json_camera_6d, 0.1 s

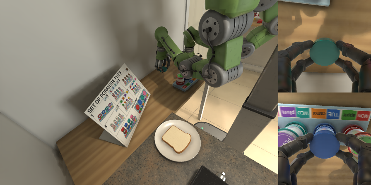R 356 -170 950, 17 73 67, -70 56 -43, 38, tips 19 -27 146, 18 28 146, -18 27 146, -18 -28 145. L 180 -182 972, 17 73 67, -70 56 -43, 39, tips 19 27 146, 18 -28 146, -18 -28 146, -18 27 146. Base. Camera 673, -17 -72 -67
{"right": {"position": [0.356, -0.170, 0.950], "rotation": [0.688, 0.395, -0.608, -0.705, 0.564, -0.431], "gripper": 0.038, "thumb": [0.019, -0.027, 0.146], "index": [0.018, 0.028, 0.146], "middle": [-0.018, 0.027, 0.146], "ring": [-0.018, -0.028, 0.145]}, "left": {"position": [0.180, -0.182, 0.972], "rotation": [0.691, 0.394, -0.606, -0.702, 0.565, -0.434], "gripper": 0.039, "thumb": [0.019, 0.027, 0.146], "index": [0.018, -0.028, 0.146], "middle": [-0.018, -0.028, 0.146], "ring": [-0.018, 0.027, 0.146]}, "base": [0.000, 0.000, 0.000]}

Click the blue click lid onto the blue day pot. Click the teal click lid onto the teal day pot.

{"right": {"position": [0.357, -0.164, 0.955], "rotation": [0.689, 0.401, -0.604, -0.705, 0.564, -0.430], "gripper": 0.024, "thumb": [0.018, -0.001, 0.135], "index": [0.018, -0.010, 0.129], "middle": [-0.018, -0.009, 0.130], "ring": [-0.018, 0.008, 0.130]}, "left": {"position": [0.180, -0.182, 0.972], "rotation": [0.691, 0.394, -0.606, -0.702, 0.564, -0.434], "gripper": 0.025, "thumb": [0.019, 0.001, 0.136], "index": [0.019, 0.009, 0.130], "middle": [-0.017, 0.009, 0.130], "ring": [-0.017, -0.009, 0.131]}, "base": [0.000, 0.000, 0.000]}
